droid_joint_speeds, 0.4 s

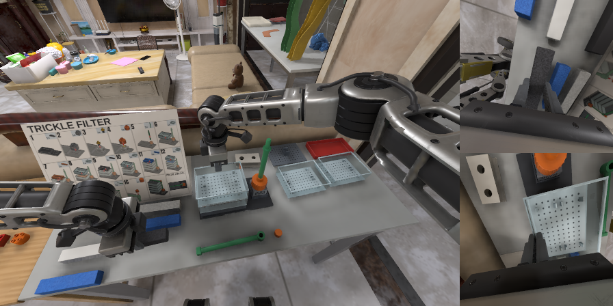R joints 85 4 -106 73 -90 74 -30, 461 28 879, 0 0 -100, -99 -16 0, 3. L joints 78 65 -117 135 -122 68 -2, 261 232 835, 0 0 -100, 98 19 0, 28. Torso joints 445. Base. Camera 119 -2 1317, 68 -2 -74, -3 -100 0

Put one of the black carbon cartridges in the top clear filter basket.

[0.00, 0.00, 0.00, 0.01, -0.01, -0.01, 0.00, 0.85, 0.00, 0.01, 0.00, 0.01, 0.00, 0.00, 0.00, 1.00, 0.000, 0.000, 0.000, 0.000]
